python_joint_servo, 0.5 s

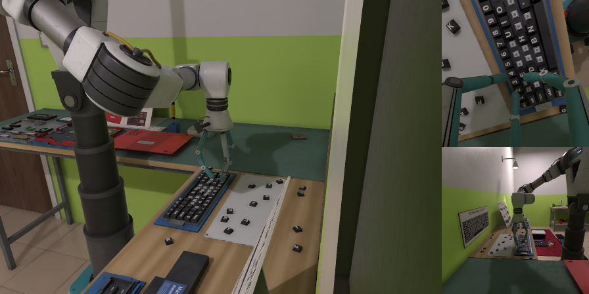R joints 59 25 -98 116 55 -85 -31, 396 22 40, 0 0 -100, -58 81 0, 31, tips 0 -22 199, 19 11 200, -19 11 200. Torso joints 488. Base. Camera 628 -826 474, -24 90 -37, 97 25 -3
arm.servo_j([1.035, 0.430, -1.711, 2.017, 0.968, -1.476, -0.541])
arm.gripper.move(0.031)
arm.move_thumb(0.000, -0.022, 0.199)
arm.move_index(0.019, 0.011, 0.200)
arm.move_middle(-0.019, 0.011, 0.200)
torso.move(0.488)
base.move(0.000, 0.000, 0.000)

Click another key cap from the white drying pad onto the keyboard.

arm.servo_j([1.067, 0.317, -1.651, 1.695, 1.055, -1.410, -0.604])
arm.gripper.move(0.033)
arm.move_thumb(0.000, -0.023, 0.200)
arm.move_index(0.020, 0.012, 0.200)
arm.move_middle(-0.021, 0.011, 0.200)
